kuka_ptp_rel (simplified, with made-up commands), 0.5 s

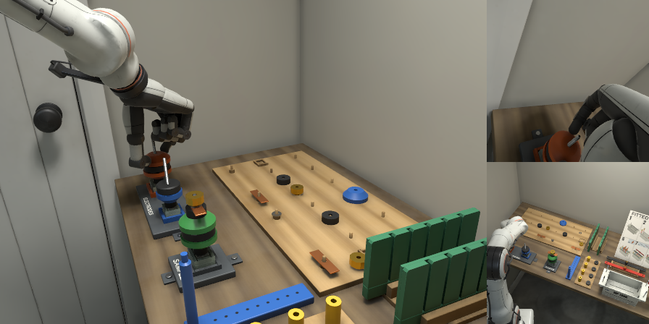R joints 5 -1 127 40 31 -71, 566 55 935, 1 9 -100, 94 35 4, 29, tips 23 32 157, 23 101 159, 9 64 89, -14 61 79, -32 59 72. Torso joints 453. Camera 155 -610 1228, 65 66 -38, 69 -72 -5

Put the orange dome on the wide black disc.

PTP_REL {A1 -0.06, A2 0.06, A3 -0.11, A4 -0.09, A5 -0.01, A6 0.14}
GRIP(30.8)
SET_thumb({thumb_x -1.9, thumb_y -9.6, thumb_z 6.1})
SET_index({index_x -2.1, index_y 9.0, index_z 6.2})
